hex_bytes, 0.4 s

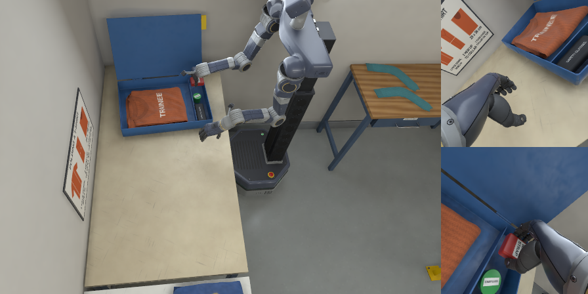R -4 1560 1452, 0 100 1, -24 -1 97, 50, tips 15 16 124, 21 81 125, 4 81 125, -12 81 122, -28 80 109. L 96 1535 1039, 0 100 0, 100 0 -6, 63, tips 15 -8 125, 21 -86 126, 4 -85 126, -13 -86 122, -28 -88 109. Base. Camera 2462, 8 84 53, 100 -10 0

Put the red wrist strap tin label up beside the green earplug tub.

7F87F9886800800800A1D800800800800800800800800800800800800800800800800800800800800800586800800800800800800800800800800800800800800800800800800
